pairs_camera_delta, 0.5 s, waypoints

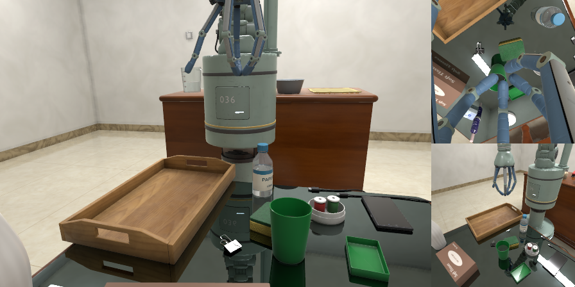R 53 -158 596, 3 97 24, 97 3 -26, 85, tips 0 -119 185, 12 -4 192, 8 11 192, -8 11 192, -12 -4 192. Camera 365, -3 -96 -27

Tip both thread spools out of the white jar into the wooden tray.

position x=+126 y=+141 z=-4 rotation rx=-12.5 ry=-9.9 rz=-2.7 grip=-4 thumb thumb_x=+0 thumb_y=+0 thumb_z=+0 index index_x=-2 index_y=+0 index_z=-1 middle middle_x=-2 middle_y=-3 middle_z=-1 ring ring_x=+2 ring_y=-3 ring_z=-1 little little_x=+2 little_y=+0 little_z=-1
